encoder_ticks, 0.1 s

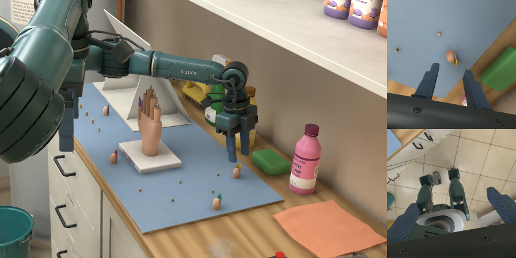R joints 133 45 -86 127 -45 97 -94, 252 -139 349, 0 0 -100, 0 -100 0, 110. L joints 79 31 -77 51 -101 80 -32, 641 282 79, 14 -6 -99, 77 63 7, 40. Torso joints 448. Base. Camera 318 -960 735, 14 89 -42, 99 -12 7
3564,2559,1065,3494,1540,3156,982,110,2944,2400,1169,2625,895,2962,1682,40,448,0,0,2048

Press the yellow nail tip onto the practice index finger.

3564,2559,1065,3494,1540,3156,982,110,2922,2395,1165,2615,890,2937,1677,40,448,0,0,2048
